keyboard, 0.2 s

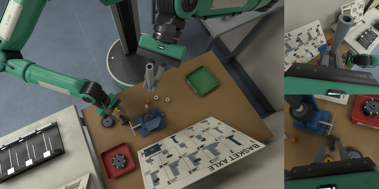R -162 753 124, 41 85 -34, -62 -2 -79, 39. L -3 395 149, -30 64 -71, -92 0 39, 15. Base. Camera 812, -6 95 30, 100 7 0

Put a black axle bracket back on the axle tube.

R> f5 w1 L> a2 s6 x7
